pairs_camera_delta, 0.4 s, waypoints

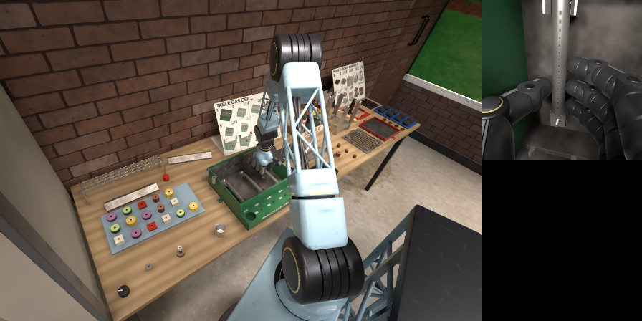R 131 53 1276, 8 65 76, -80 49 -34, 15, tips 0 -24 175, 30 15 178, 0 15 178, -30 16 177. Base. Camera 947, 9 -73 -68

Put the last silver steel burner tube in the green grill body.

position x=+0 y=-1 z=-1 rotation rx=-0.1 ry=+0.0 rz=+0.1 grip=+18 thumb thumb_x=+0 thumb_y=-9 thumb_z=+0 index index_x=+0 index_y=+9 index_z=+0 middle middle_x=+0 middle_y=+9 middle_z=+0 ring ring_x=+0 ring_y=+7 ring_z=+1 | base forward=+0 left=+0 turn_left=+0.0
